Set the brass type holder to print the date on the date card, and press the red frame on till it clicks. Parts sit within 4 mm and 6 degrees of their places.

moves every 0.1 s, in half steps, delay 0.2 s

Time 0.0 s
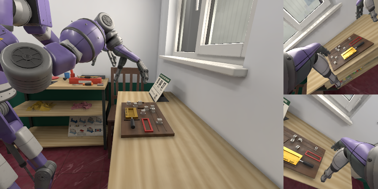C517 R493529404500600500600500506096t515488623i521606624m504606625r487607622e437513342 L450521470500600500400500494096t515512623i521394624m504394625r487393622e374510509

hold
Lm500502500
Li498500500m500519499r500511501
Li496500500m500544485r500542494
Li495500500m502555462r502564467
Lm502542456r503551448
Li498500500m502518468r502524455
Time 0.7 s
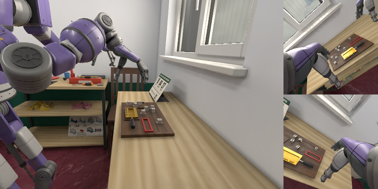C517 R493529404500600500600500506096t515488623i521606624m504606625r487607622e437513342 L450521470500600500400500494081t515512623i517394624m504438610r488437614e374510509

Lr501503476
Lm500501494r500500492
Li500501500m500500496r500500496
R498498492 L508498498500494500500t500494501i500506501r500500498
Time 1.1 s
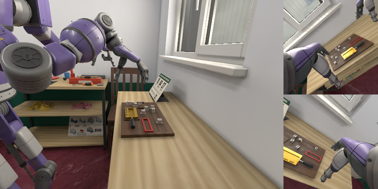C517 R493529404500600500600500506096t515488623i521606624m504606625r487607622e437513342 L450521470500600500400500494072t515512623i516395624m506456577r490460568e374510509

R495496478 L521498496500482500500t500489501i500511501
R492492457 L541496493500466500500t500488501i500515501
R488488437 L561494487500450500500t500487500i500514500e597492485
R486486428 L572492486500444500500t500487500i500513500e610478483
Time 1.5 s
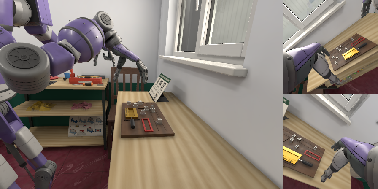C517 R492528399500600500600500506096t515488623i521606624m504606625r487607622e436513338 L454520469500600500402500482056t515502624i516406625m506456575r490460566e381510508

R486486428 L570492487500442500500t500487500i500513500e606474476
R486488431 L567492486500446500500t500487500i500513500e600462476
R486488433 L564492486500448500500t500489500i500512500e593422493
R486488433 L565492487500446500500t500490500i500505500e589392500
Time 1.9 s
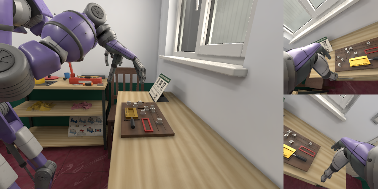C517 R489525385500600500600500506096t515488623i521606624m504606625r487607622e432513325 L469519466499600499417499444032t515487624i516423625m506456575r490460566e404505503

R486486433 L564492490502446499500t500491500i499504500e584388489
R485486425 L572492488500440500500t500499499i500504499e588394465
R482486411 L586490484500430500500t501485496i502520495m500500498r500500498e596398436
R482482397 L594486482501422497500t500498500i500502500m501500500r500499500e594408410
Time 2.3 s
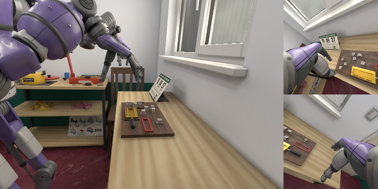C517 R486522370500600500600500506096t515488623i521606624m504606625r487607622e426512313 L483518464499600500446499416018t515476624i515430625m506456574r490460566e422483500

R479480392 L589486485501426497500t501487497i501510497m500500499r500500499e579432400
R480478394 L571488489501440497500t499505502i498491503m500500501r500500501e559458408
R477482397 L550496493500458500500i499494502e539478427
R479480401 L531498495500474500500e524486450
